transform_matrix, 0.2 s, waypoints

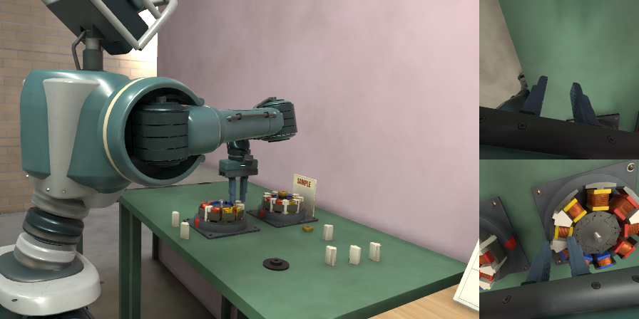R 495 67 900, 1 -1 -100, -98 18 -2, 24. L 417 367 951, 0 0 -100, 84 -54 0, 35. Base. Camera -286 -784 1206, 67 73 -16, 74 -67 5
right matrix: -0.180 -0.984 0.013 0.495 -0.984 0.179 -0.014 0.067 0.011 -0.015 -1.000 0.900; gripper: 0.024
left matrix: 0.540 0.842 0.004 0.417 0.842 -0.540 -0.002 0.367 0.000 0.005 -1.000 0.951; gripper: 0.035
base: 0.000 0.000 0.000

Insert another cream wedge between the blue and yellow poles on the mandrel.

right matrix: -0.179 -0.984 0.008 0.494 -0.984 0.179 -0.015 0.067 0.013 -0.010 -1.000 0.899; gripper: 0.035
